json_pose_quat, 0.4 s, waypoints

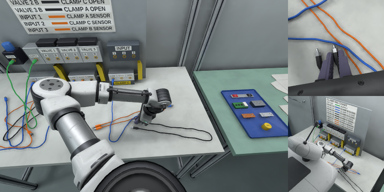R 608 5 17, 12 48 -87, 97 -24 0, 13. Base. Head -4 48. Camera 249 -6 603, 67 -5 -74, -7 -100 0
{"arm": {"position": [0.608, 0.005, 0.017], "rotation": [0.158, -0.761, -0.597, -0.199], "gripper": 0.013}, "base": [0.000, 0.000, 0.000], "head": [-0.070, 0.838]}

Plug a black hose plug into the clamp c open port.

{"arm": {"position": [0.630, 0.009, 0.066], "rotation": [0.140, -0.808, -0.532, -0.212], "gripper": 0.000}}
